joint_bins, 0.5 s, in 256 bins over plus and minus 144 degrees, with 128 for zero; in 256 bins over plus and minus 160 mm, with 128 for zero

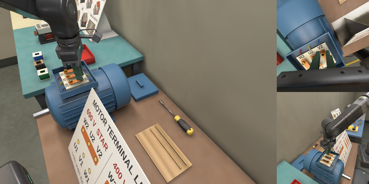R joints -34 30 95 0 54 -107, 460 192 260, 0 1 -100, -63 -78 -1, 16. Torso joints 496. Base. Camera 270 -278 629, 52 49 -70, 69 -72 1

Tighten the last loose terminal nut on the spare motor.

128 128 128 128 128 111 0 128 128 128 128
